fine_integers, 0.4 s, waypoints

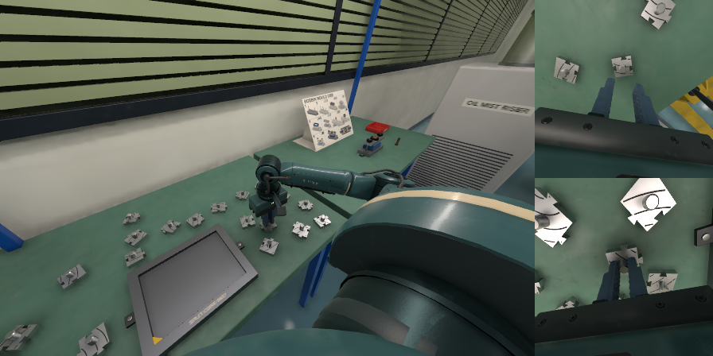R 394 -311 30, 1 0 -100, 10 99 0, 14. L 506 277 110, -1 0 -100, -50 87 0, 28. Base. Camera 96 -56 496, 62 -52 -59, -64 -77 0
39417,-31061,2955,1606,31287,-33,1361,50598,27674,10954,8080,-30298,12,2847,0,0,0

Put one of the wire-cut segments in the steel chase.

39333,-30997,4156,1877,31275,-35,47,50625,27665,10980,8081,-30298,13,2847,-20,24,1
